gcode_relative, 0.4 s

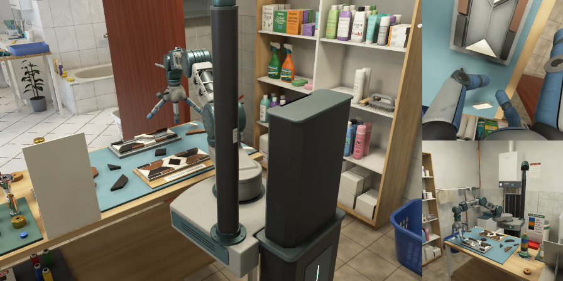R 691 -248 922, 1 1 -100, 82 -57 0, 23, tips 0 -21 158, 124 0 138, 0 21 158, -124 0 138. Base. Camera -563 653 1510, 68 -60 -42, -67 -74 -3

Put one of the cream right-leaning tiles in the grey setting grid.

G91 G1 X-13.0 Y-71.4 Z-13.4 A-0.6 B0.4 C-26.5 S23.0
